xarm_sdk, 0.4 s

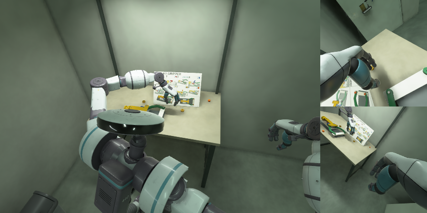R 528 -499 384, 0 0 -100, 81 59 0, 28, tips 22 33 153, 34 82 155, 9 82 154. L 764 240 114, -2 2 -100, -31 95 2, 46, tips 22 -24 153, 33 -91 155, 9 -90 154. Base. Camera -159 -375 1075, 58 46 -67, 58 -81 -6
right.set_servo_cartesian([527.6, -499.3, 383.9, 179.9, -0.3, 126.0])
right.set_gripper_position(203)
right.move_thumb(21.5, 33.1, 153.4)
right.move_index(34.0, 81.8, 154.6)
right.move_middle(9.1, 82.1, 154.4)
left.set_servo_cartesian([764.1, 239.9, 114.0, 178.7, -1.0, -162.0])
left.set_gripper_position(326)
left.move_thumb(21.8, -24.0, 153.4)
left.move_index(33.4, -90.5, 154.8)
left.move_middle(9.1, -89.6, 154.3)
base.move(0.0, 0.0, 0.0)

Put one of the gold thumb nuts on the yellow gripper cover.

right.set_servo_cartesian([528.0, -499.4, 384.5, 179.9, -0.3, 126.0])
right.set_gripper_position(206)
right.move_thumb(21.7, 33.5, 153.1)
right.move_middle(9.0, 82.2, 154.4)
left.set_servo_cartesian([818.6, 174.0, 83.3, 179.9, 0.1, -134.0])
left.set_gripper_position(296)
left.move_thumb(21.7, -27.0, 153.4)
left.move_index(33.4, -88.7, 154.7)
left.move_middle(9.1, -89.5, 154.1)
